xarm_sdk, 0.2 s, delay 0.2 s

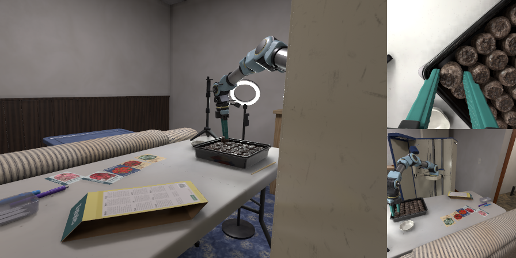R 228 -836 73, -14 0 -99, -1 100 0, 36. Camera 525 333 313, -11 -98 -17, -99 11 2
arm.set_servo_cartesian([227.9, -836.4, 73.3, -179.9, -7.9, -179.6])
arm.set_gripper_position(386)

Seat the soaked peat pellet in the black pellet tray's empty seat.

arm.set_servo_cartesian([228.3, -835.5, 47.6, -179.8, -7.8, -179.5])
arm.set_gripper_position(362)
